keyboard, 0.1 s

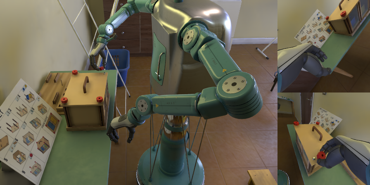R -222 651 1191, 25 91 -33, -80 0 -60, 23, tips 15 28 124, 24 67 125, 7 66 125. L -66 663 641, 1 100 -1, 97 -1 -22, 34, tips 15 -22 124, 24 -71 125, 6 -71 126. Base. Camera 1597, 0 57 82, 100 1 0

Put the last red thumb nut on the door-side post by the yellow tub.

R> d4 f1 s2 x15 L> x1
